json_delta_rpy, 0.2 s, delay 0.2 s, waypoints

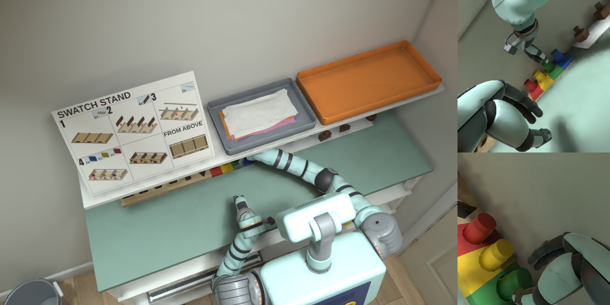R 671 34 73, 13 3 -99, 95 27 13, 39, tips 13 13 105, 18 65 106, 3 65 105. L 417 102 103, 24 0 -97, -97 -1 -24, 18, tips 13 -24 104, 18 -54 105, 3 -55 105. Base. Camera -140 296 1449, 51 -15 -85, -34 -94 -4

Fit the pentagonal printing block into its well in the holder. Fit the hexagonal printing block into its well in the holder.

{"right": {"position": {"x": -11.1, "y": -36.8, "z": 14.3}, "rotation": {"roll": 0.0, "pitch": 0.1, "yaw": 0.0}, "grip": 0.50, "thumb": {"thumb_x": 0.2, "thumb_y": 0.1, "thumb_z": 0.0}, "index": {"index_x": 0.9, "index_y": 0.2, "index_z": 0.0}, "middle": {"middle_x": 0.0, "middle_y": 0.1, "middle_z": 0.0}}, "left": {"position": {"x": 11.7, "y": -3.8, "z": -0.3}, "rotation": {"roll": 0.2, "pitch": -0.1, "yaw": 0.0}, "thumb": {"thumb_x": 0.0, "thumb_y": -0.2, "thumb_z": -0.4}, "middle": {"middle_x": 0.0, "middle_y": -0.3, "middle_z": 0.0}}}
